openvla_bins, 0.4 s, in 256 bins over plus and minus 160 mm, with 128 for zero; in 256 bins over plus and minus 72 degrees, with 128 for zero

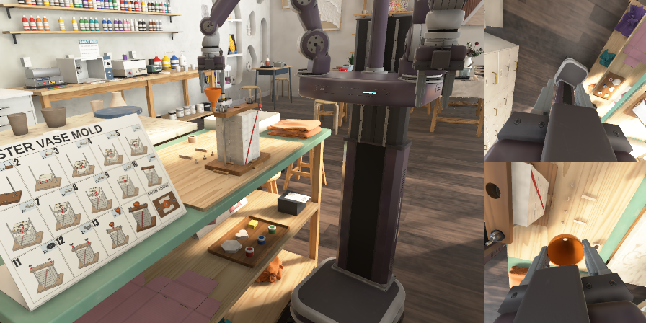R -112 -274 1311, 3 94 34, -99 -1 10, 65. L 437 -138 796, 3 94 35, -94 -9 34, 42. Base. Camera 1307, -3 -94 -34

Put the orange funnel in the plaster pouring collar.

175 122 57 126 108 121 168 128 128 128 128 128 128 114 128 128 128
